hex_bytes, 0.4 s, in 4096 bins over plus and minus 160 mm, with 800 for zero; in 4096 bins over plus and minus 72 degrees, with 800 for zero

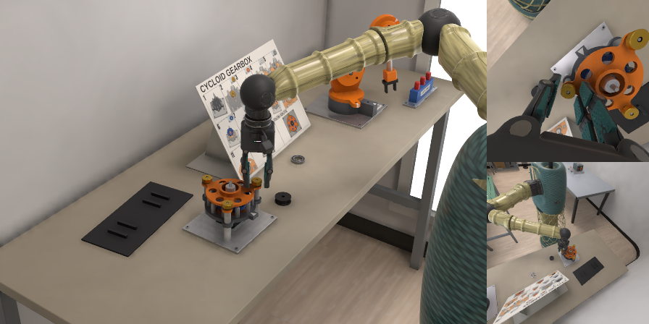R 43 912 1455, 0 100 1, -100 0 2, 36. Base. Camera 1888, 1 51 86, 100 -1 0

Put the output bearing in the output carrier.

7DD7E776E7FF804848A4D800800800
